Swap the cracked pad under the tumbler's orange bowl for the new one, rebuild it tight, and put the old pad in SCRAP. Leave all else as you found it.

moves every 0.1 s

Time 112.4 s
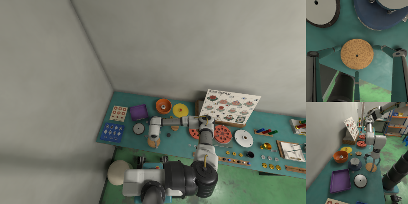C561 R501800319500600500597500477118t500434699i557533700m443533700e585700323

R499506499e499501500
hold
hold
hold
Rt500503500i498499500m502499500
Rt500509500i493496500m507496500
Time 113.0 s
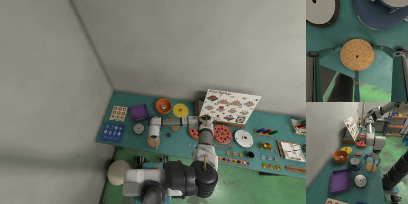C561 R501801319500600500597500477116t500436699i556532699m444532700e585701323

Rt500512500i490494500m510494500
Rt500512500i490494500m510494500
Rt500502500i497498500m504498500
Rt500508500i489494500m511494500
Rt500509500i488493500m512493500
Ri487493500m513493500
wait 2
Rt500515499i481489499m519489499
R500502499t500516498i479488498m521488498
Rt500517498i478487498m522487498
Rt500518498i476486497m524486497
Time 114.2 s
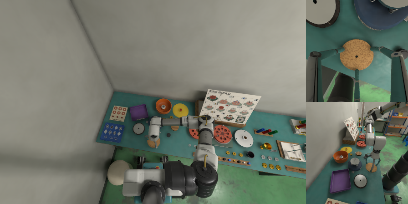C561 R501801319500600500597500477098t500447699i549528699m451528699e585700323

R500500499t500519498i475485497m525485497
R500499499t500521498i473484497m527484497
R500497499t500522497i472483496m528483496
R500495499501499500500t500523498i470482496m530482496
R499491500501496500500t500524497i468481495m531481495
R499487499500492500500t500525497i467481495m533480495
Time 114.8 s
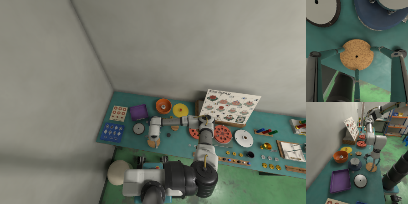C561 R501799319500600500598500479098t500447699i549529699m452529699e585700324

R499478499500489500500t500527496i465480494m534480494
R499469500500487500500i464479494m536479494
R499456503500487500500t500529496i462478493m537478493
R500446507500487500500t500530496i461477493m539476493
R501440513500487499500t500531496i459476492m540476492
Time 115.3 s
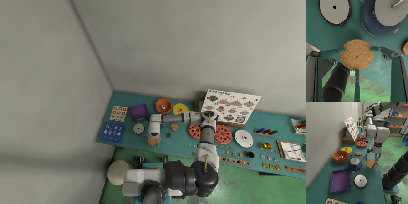C561 R501784320499600500600501497098t500447699i549529699m452529700e587692327

R501438520500487499500t500532495i458475491m541475491
R502441529500487499500t500533495i456474491m543474491
R503445538499487500500t500534494i455473490m544473490
R504451546499488500500t500536494i454473489m546472489
R504455552500488500500
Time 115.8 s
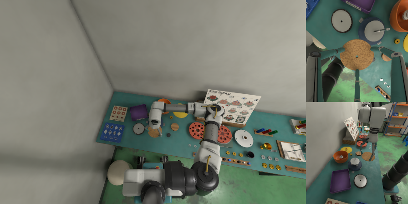C561 R502761335500600500599500515098t500448699i549529699m452529699e590677331

R504459555500487500500
R504463557500487500500
R505472557500487500500
R505483554500487500500
R504498540501487500500
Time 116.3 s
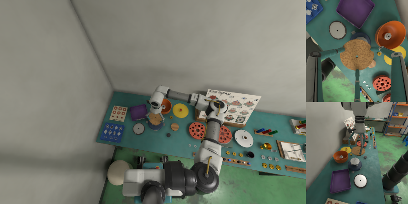C561 R505749358500600499594500533098t500448699i549529699m452530699e590668333

R502509525501488500500
R500512510501492500500
R499508503
hold
R499501499
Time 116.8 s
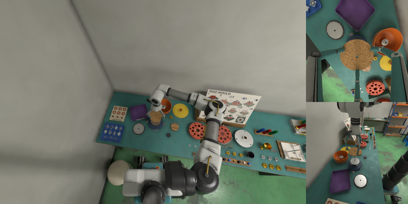C561 R505753362500600500591500541098t500448699i549529699m452530699e588669334

hold
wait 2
R499500499
R498502498
R498509498
R498516498
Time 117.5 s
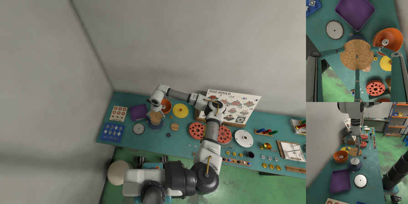C561 R505754362500600500591500541098t500448699i549529699m452530699e588669334

R499526499
R499532499e498513498
R499534499
R499530499501499500500
R499519499
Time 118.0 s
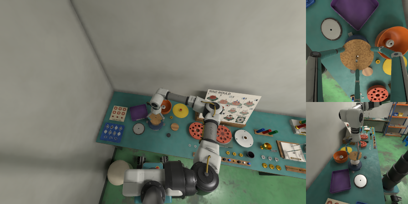C561 R505767362500600500591500541098t500448699i549529699m452530700e587675333

R499509498
hold
hold
hold
R499508499
